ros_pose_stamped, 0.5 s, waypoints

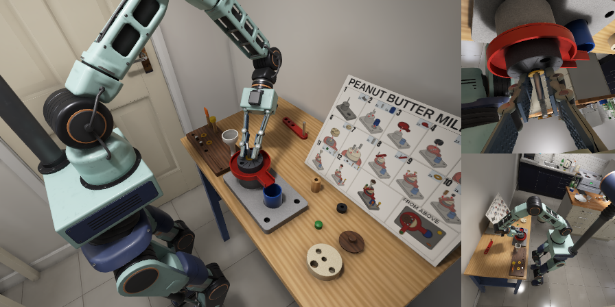R 367 -114 136, -67 -40 -63, 51 -86 0, 22. Base. Camera 50 -575 640, 36 65 -67, 79 -59 -16
pose: {position: {x: 0.3673, y: -0.1136, z: 0.1355}, orientation: {x: 0.871, y: 0.237, z: -0.415, w: 0.114}}
gripper: {position: 0.0216}
base: {forward: 0.0000, left: 0.0000, turn_left: 0.000}

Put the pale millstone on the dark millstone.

gripper: {position: 0.0317}
base: {forward: -0.0002, left: 0.0002, turn_left: 0.000}
